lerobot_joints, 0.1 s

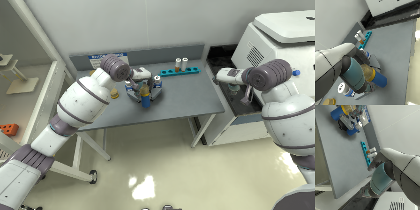R joints 17 41 1 126 38 -76 -25, 591 -361 967, 28 -32 -91, 77 64 0, 42, tips 21 16 153, 21 100 155, 8 55 93. L joints 45 28 -39 109 40 -75 6, 645 34 906, -1 0 -100, -75 66 0, 67, tips 21 -15 153, 33 -100 154, 8 -105 154. Torso joints 535. Base. Camera 142 -5 1500, 56 -4 -83, -6 -100 0
{"right_j1.pos": 16.5, "right_j2.pos": 40.7, "right_j3.pos": 0.7, "right_j4.pos": 125.6, "right_j5.pos": 37.5, "right_j6.pos": -75.8, "right_j7.pos": -24.6, "right_grip.pos": 35, "right_thumb_x.pos": 21.4, "right_thumb_y.pos": 15.6, "right_thumb_z.pos": 153.2, "right_index_x.pos": 21.1, "right_index_y.pos": 100.4, "right_index_z.pos": 154.8, "right_middle_x.pos": 8.3, "right_middle_y.pos": 54.7, "right_middle_z.pos": 92.7, "left_j1.pos": 44.5, "left_j2.pos": 28.4, "left_j3.pos": -39.2, "left_j4.pos": 109.4, "left_j5.pos": 39.9, "left_j6.pos": -75.4, "left_j7.pos": 5.7, "left_grip.pos": 57, "left_thumb_x.pos": 21.4, "left_thumb_y.pos": -14.8, "left_thumb_z.pos": 152.7, "left_index_x.pos": 33.3, "left_index_y.pos": -99.7, "left_index_z.pos": 154.5, "left_middle_x.pos": 8.4, "left_middle_y.pos": -105.2, "left_middle_z.pos": 153.9, "t1.pos": 534.6, "forward.pos": 0.0, "left.pos": 0.0, "turn_left.pos": 0.0}

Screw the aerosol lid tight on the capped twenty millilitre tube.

{"right_j1.pos": 16.5, "right_j2.pos": 40.7, "right_j3.pos": 0.7, "right_j4.pos": 125.6, "right_j5.pos": 37.5, "right_j6.pos": -75.7, "right_j7.pos": -24.7, "right_grip.pos": 35, "right_thumb_x.pos": 21.6, "right_thumb_y.pos": 15.3, "right_thumb_z.pos": 153.2, "right_index_x.pos": 21.1, "right_index_y.pos": 100.6, "right_index_z.pos": 154.8, "right_middle_x.pos": 8.1, "right_middle_y.pos": 54.2, "right_middle_z.pos": 92.2, "left_j1.pos": 40.3, "left_j2.pos": 22.6, "left_j3.pos": -38.3, "left_j4.pos": 113.7, "left_j5.pos": 15.9, "left_j6.pos": -85.4, "left_j7.pos": 32.0, "left_grip.pos": 55, "left_thumb_x.pos": 21.4, "left_thumb_y.pos": -17.8, "left_thumb_z.pos": 152.7, "left_index_x.pos": 33.3, "left_index_y.pos": -98.7, "left_index_z.pos": 154.5, "left_middle_x.pos": 8.4, "left_middle_y.pos": -108.2, "left_middle_z.pos": 153.9, "t1.pos": 534.6, "forward.pos": -0.1, "left.pos": -0.1, "turn_left.pos": 0.0}
